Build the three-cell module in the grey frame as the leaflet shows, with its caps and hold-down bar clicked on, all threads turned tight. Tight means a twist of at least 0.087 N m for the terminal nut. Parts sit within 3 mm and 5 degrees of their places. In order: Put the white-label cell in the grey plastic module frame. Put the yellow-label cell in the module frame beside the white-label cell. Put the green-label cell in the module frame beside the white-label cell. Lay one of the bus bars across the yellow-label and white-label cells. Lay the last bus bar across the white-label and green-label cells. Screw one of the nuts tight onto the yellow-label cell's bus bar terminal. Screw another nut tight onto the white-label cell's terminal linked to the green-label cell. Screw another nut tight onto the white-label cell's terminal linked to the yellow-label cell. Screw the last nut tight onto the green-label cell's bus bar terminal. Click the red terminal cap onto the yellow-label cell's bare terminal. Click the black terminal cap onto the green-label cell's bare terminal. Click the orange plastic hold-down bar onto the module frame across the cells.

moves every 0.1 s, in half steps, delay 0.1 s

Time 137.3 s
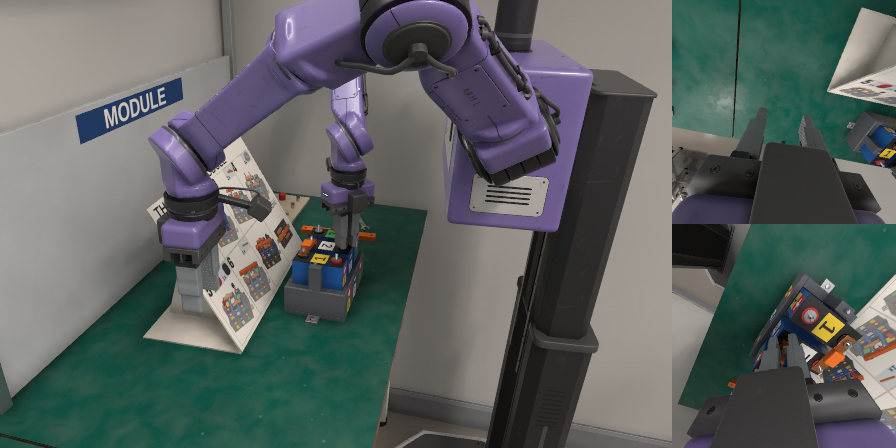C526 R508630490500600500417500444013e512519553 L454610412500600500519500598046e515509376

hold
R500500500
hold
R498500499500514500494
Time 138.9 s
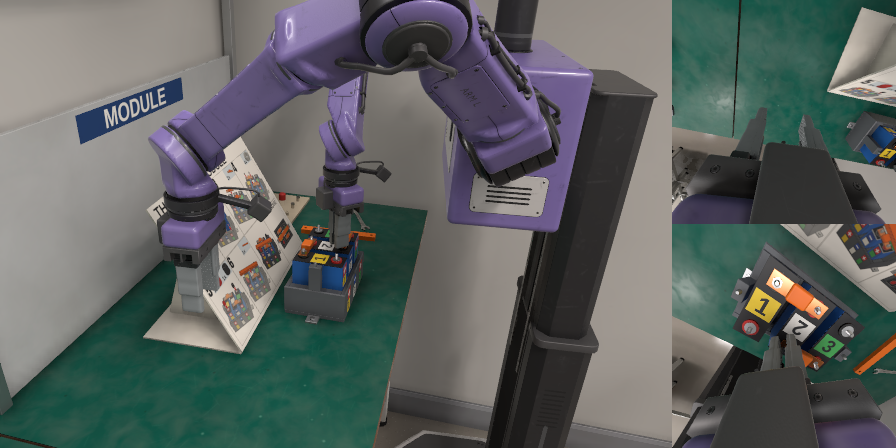C526 R505630491500600500457500590009e520505536 L454610412500600500519500598046e515509376

R497500501499512502500
hold
hold
hold
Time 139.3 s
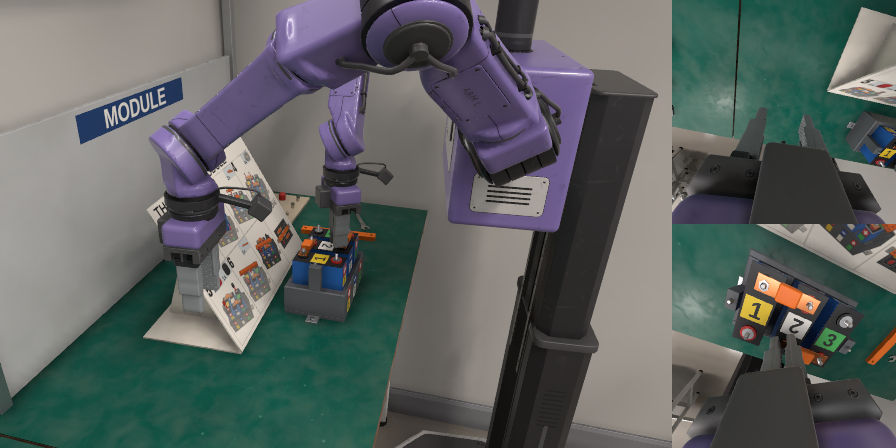C526 R504630491500600500466500594009e521504534 L455610412500600500519500598046e515509376

R499500497500472500504
R500500496500442500500
R504500493500404500500
R508500493502378501500e472534549
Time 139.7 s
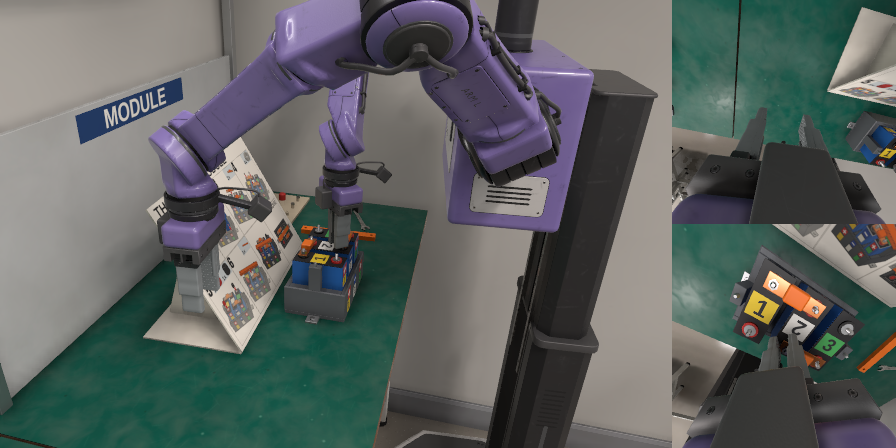C526 R504630491500600500450500587013e520505535 L454610412500600500519500598046e515509376

R510500494502362501500
R512500495500354500500
R511500497500352500500e475548557
R512500499500350500500e478548556
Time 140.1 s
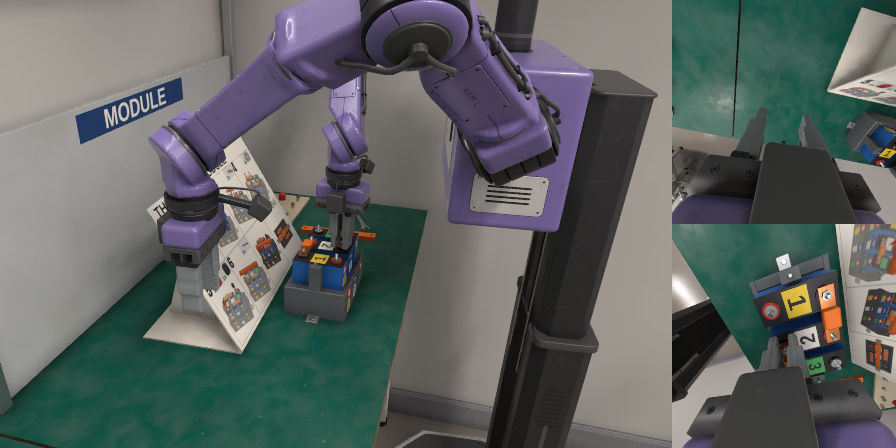C526 R506630490500600500404500528013e516511543 L454610412500600500519500598046e515509376

R512500502500350500500e481548553
R512500504500358500500e484544548
R509500505500396500500e489532535
Re494518520
